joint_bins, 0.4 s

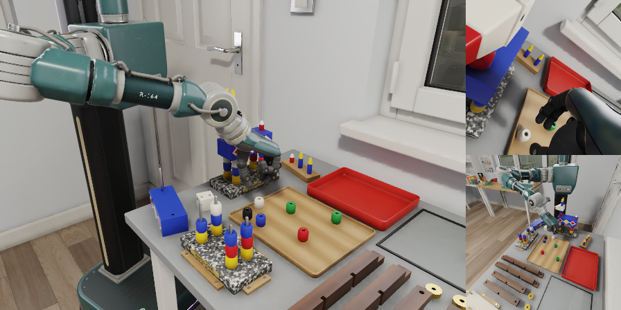R joints 102 44 -115 107 98 -35 -6, 515 -34 81, 0 1 -100, 44 90 1, 27, tips 14 26 124, 24 68 125, 6 68 125, -10 40 66, -22 39 59. Torso joints 564. Camera 876 -628 457, -53 74 -41, 82 58 -1

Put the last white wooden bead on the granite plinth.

111 124 136 116 146 125 86 71 128 128 128 128 128 128 128 128 128 128 128 128 128 128 128 128
